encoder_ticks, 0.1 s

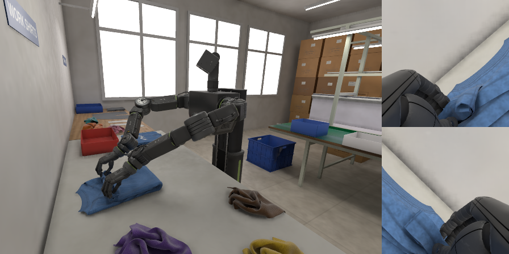R joints 87 22 -122 81 27 -49 103, 656 -96 50, 25 -1 -97, 97 -2 25, 3, tips 15 34 102, 17 50 105, 4 49 105, -10 45 102, -23 46 92. L joints 87 21 -121 79 27 -47 101, 661 87 49, 26 0 -97, -97 1 -26, 4, tips 14 -34 103, 18 -51 105, 3 -50 105, -11 -46 103, -23 -46 92. Torso joints 723. Base. Camera 780 834 514, -55 -80 -24, -82 56 3
3041,2299,664,2973,2355,1496,3216,3,15,34,102,17,50,105,4,49,105,-10,45,102,-23,46,92,3033,2287,674,2950,2356,1515,3197,4,14,-34,103,18,-51,105,3,-50,105,-11,-46,103,-23,-46,92,723,0,0,2048

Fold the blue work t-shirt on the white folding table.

3037,2298,664,2968,2351,1497,3219,0,14,46,98,17,40,102,4,45,103,-10,45,102,-23,46,92,3029,2285,673,2946,2353,1517,3198,0,15,-48,97,17,-41,102,4,-46,103,-11,-45,103,-23,-46,92,723,0,0,2048
